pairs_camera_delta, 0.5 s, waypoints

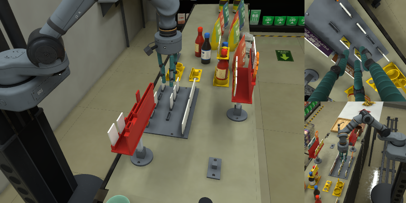R 71 -87 987, 7 80 60, -96 -11 27, 32. Base. Camera 649, -9 -80 -60

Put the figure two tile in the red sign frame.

position x=+28 y=+7 z=+35 rotation rx=+0.3 ry=+0.4 rz=-0.6 | base forward=+0 left=+0 turn_left=+0.0
